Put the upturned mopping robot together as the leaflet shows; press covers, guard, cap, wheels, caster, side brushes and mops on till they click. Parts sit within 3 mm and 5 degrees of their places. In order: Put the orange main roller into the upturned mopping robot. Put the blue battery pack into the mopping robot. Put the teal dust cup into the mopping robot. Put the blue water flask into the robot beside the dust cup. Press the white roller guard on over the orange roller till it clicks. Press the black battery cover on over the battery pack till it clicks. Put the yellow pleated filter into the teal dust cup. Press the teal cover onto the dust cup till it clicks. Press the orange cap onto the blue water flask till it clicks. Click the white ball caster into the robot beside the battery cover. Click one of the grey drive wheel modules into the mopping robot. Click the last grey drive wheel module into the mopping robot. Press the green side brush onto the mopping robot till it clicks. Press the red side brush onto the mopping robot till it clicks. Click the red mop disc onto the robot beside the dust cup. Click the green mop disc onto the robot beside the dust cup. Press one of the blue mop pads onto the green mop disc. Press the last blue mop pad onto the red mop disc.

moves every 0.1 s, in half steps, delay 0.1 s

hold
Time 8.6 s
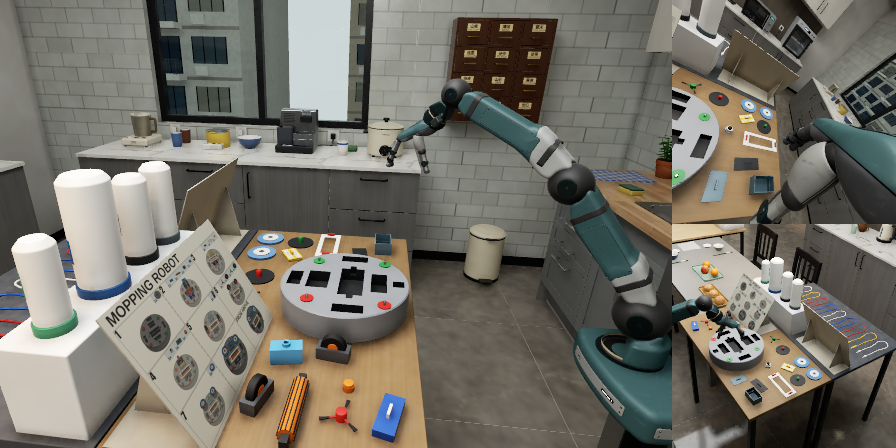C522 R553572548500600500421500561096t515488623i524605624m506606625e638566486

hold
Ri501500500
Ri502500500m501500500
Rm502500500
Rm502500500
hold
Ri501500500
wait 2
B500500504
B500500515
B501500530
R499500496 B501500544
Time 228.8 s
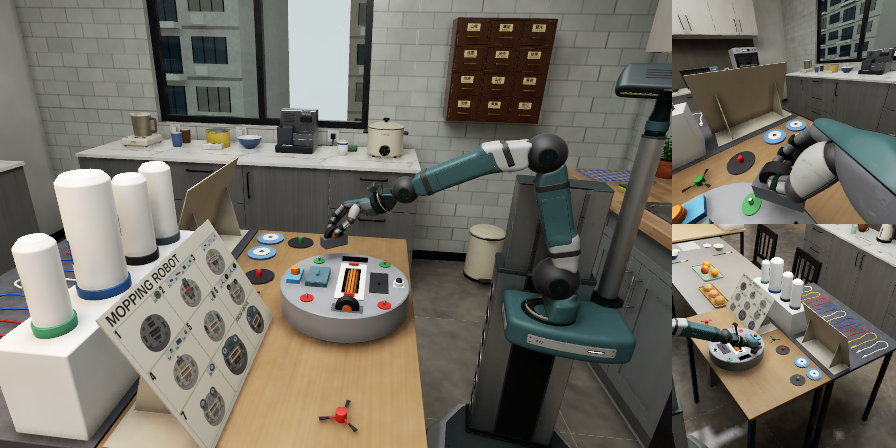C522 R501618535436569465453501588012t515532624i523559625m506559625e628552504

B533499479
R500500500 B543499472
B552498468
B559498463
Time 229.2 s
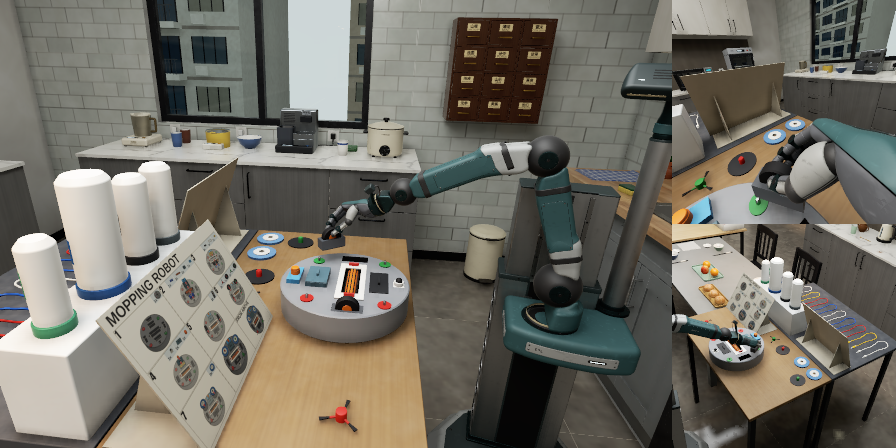C522 R498618532434569469458501591012t515532624i523559625m506559625e624552493

B565498460
B568497458
B569497457
B568497458
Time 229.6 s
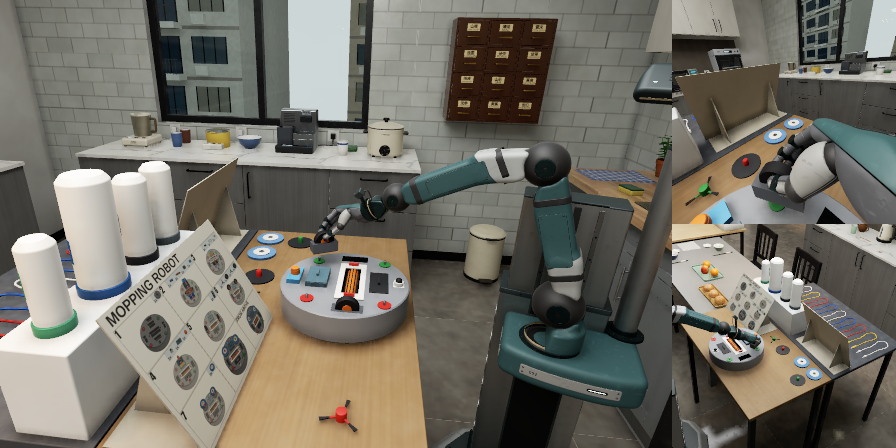C522 R494618526431569476467500594012t515532624i523559625m506559625e613552472

B566498461
B561498463
B554498467
B545499471
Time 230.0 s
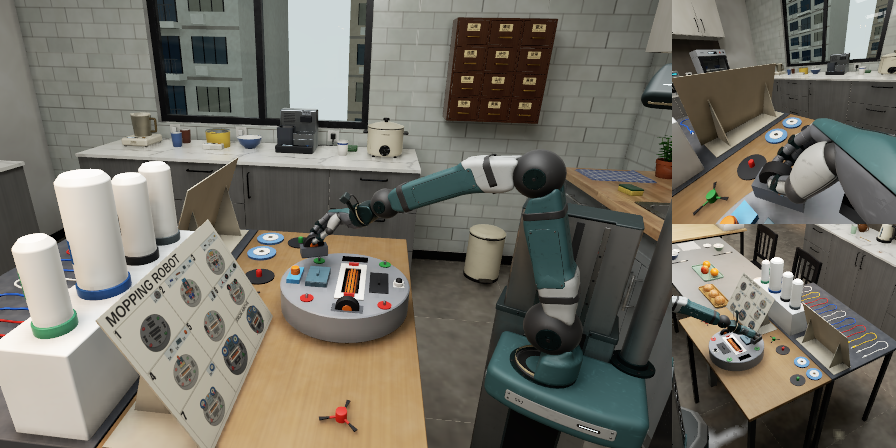C522 R487618519429569484479500598012t515532624i523559625m506559625e600552452

B535499479
B524499485
R500498500 B513500492
R500498500t502524491i499487495m499489495
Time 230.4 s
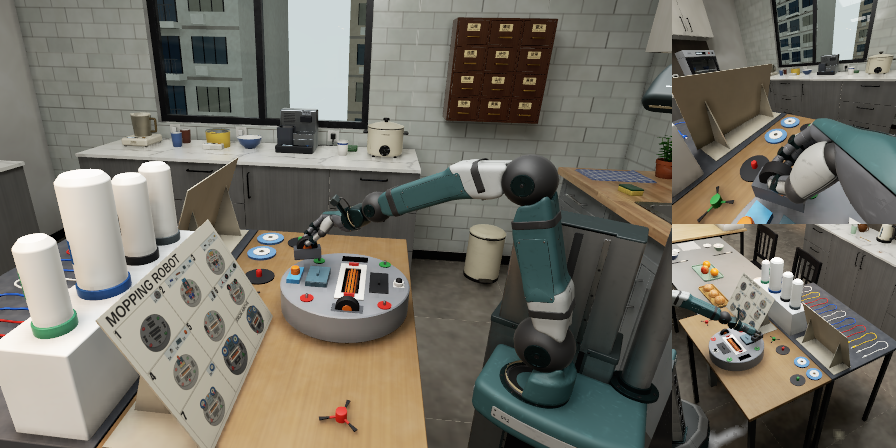C522 R482618515428569490487500599012t515532624i523559625m506559625e591552441

hold
hold
hold
hold
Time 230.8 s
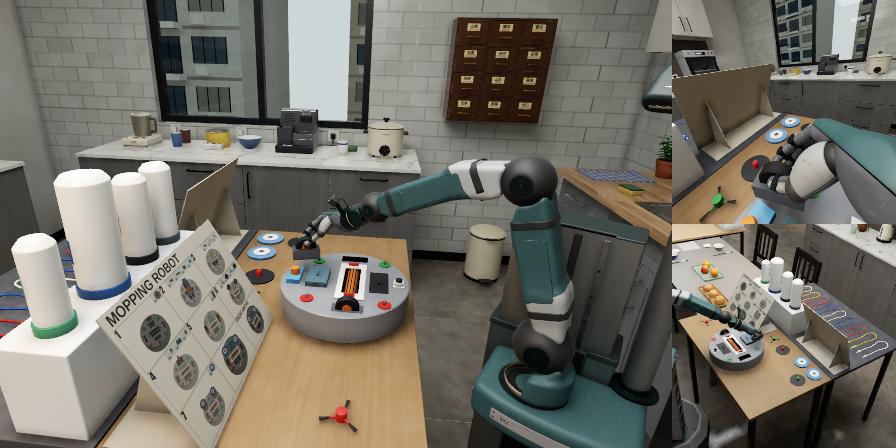C522 R482618514428569490487501599012t515532624i524559625m506559625e590552440

R503500502
R520500510500504500500
R541498522500508500500
R564498532500512500500
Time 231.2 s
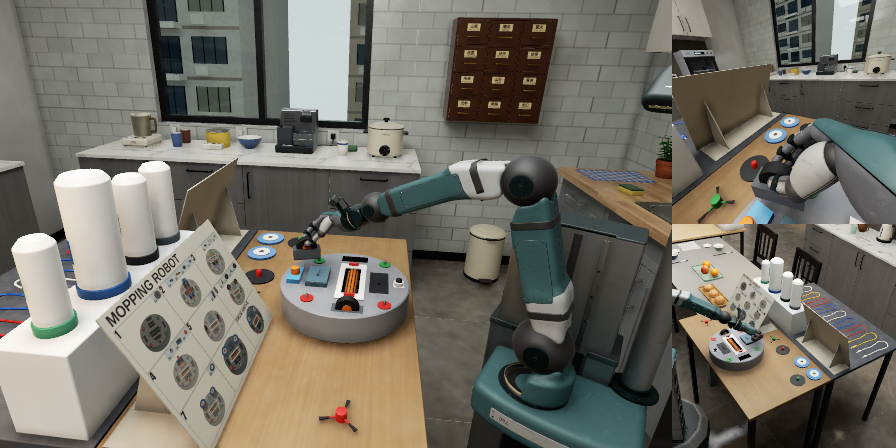C522 R483618515428569491488501599012t515532624i524558625m506559625e591552440

R581500539500516500500
R591502542500518500500
R597504542500520500500
R594508535500518500500
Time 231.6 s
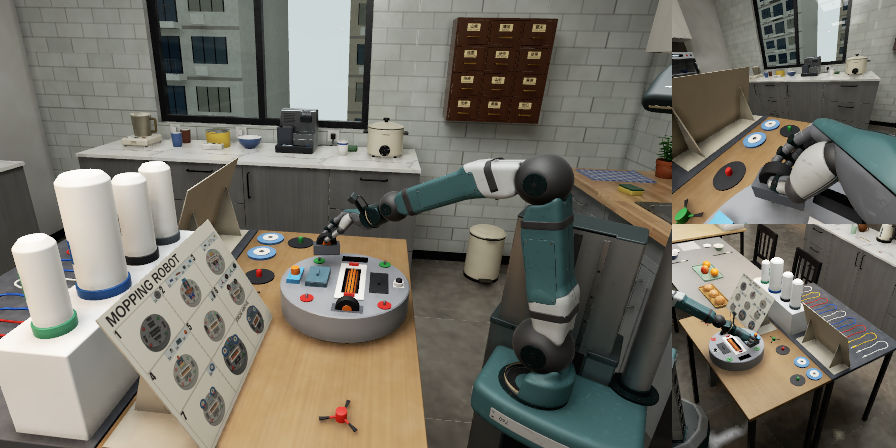C522 R498618523427568499499500600012t515532624i524558625m506559625e597551437

R582510528500516500500
R561516519500512500500
R536522512500508500500
R518520506
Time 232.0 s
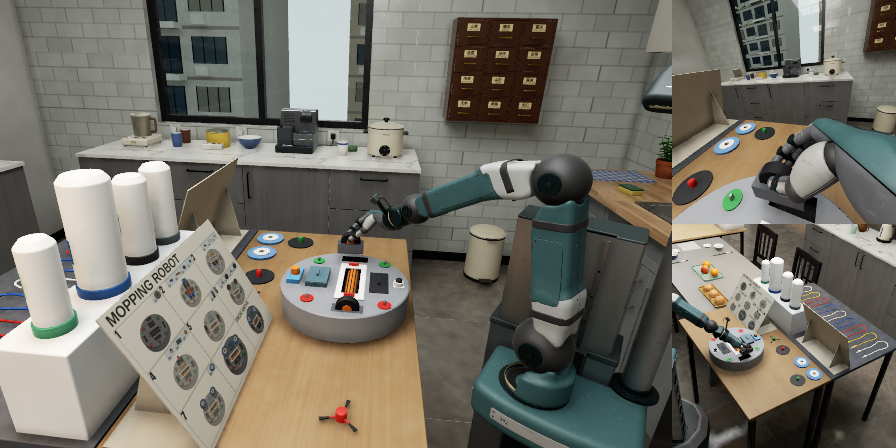C522 R515620529427568507510500599012t515532624i524558625m506559625e602550433

R508514503
R503508502501500498500
R502504501
hold
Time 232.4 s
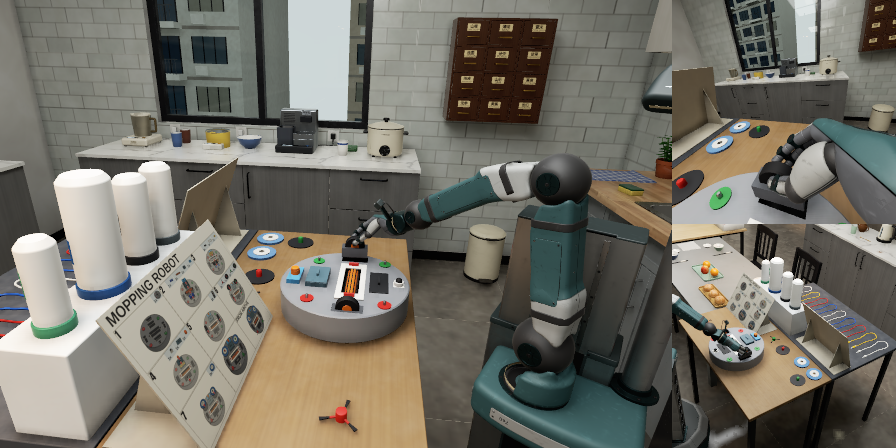C522 R517624530427568509512500599012t515532624i524558625m506559625e601550434

hold
R500500500
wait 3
R503504500497502500500
R503510500495504504500
